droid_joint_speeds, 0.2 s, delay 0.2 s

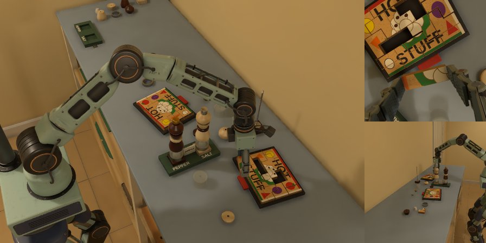R joints -3 49 -33 74 28 59 -10, 633 -176 116, 9 -4 -99, -39 -92 0, 76. Torso joints 388. Base. Camera 97 -806 1135, 30 63 -72, 90 -43 0

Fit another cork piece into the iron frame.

[0.19, 0.51, 0.18, -0.84, -0.03, 0.22, -0.18, 0.48, 0.001, 0.000, 0.000, 0.00]
